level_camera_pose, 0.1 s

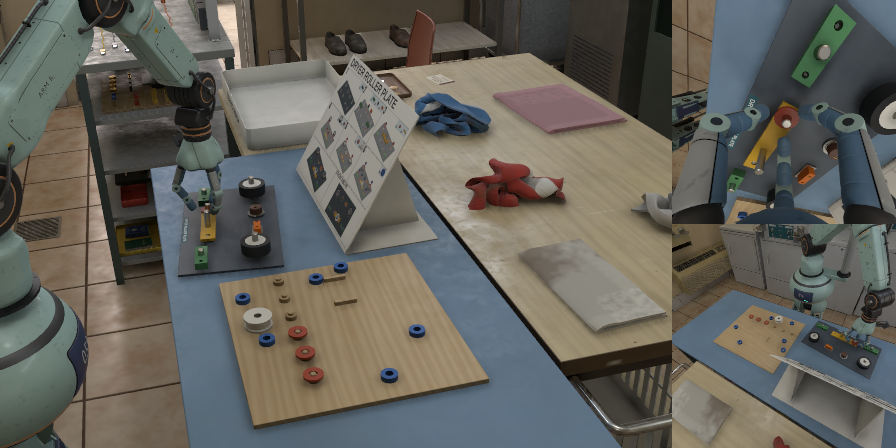R -308 786 1599, 0 100 0, 99 0 12, 42, tips 0 -28 147, 24 14 147, -28 16 147. Base. Camera 1685, -2 47 88, 100 4 0
R423697650500600500599500512042t500500500i500500500m500500500 B500500500

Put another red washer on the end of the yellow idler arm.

R425690646500600500599500514043i501501500m502499500
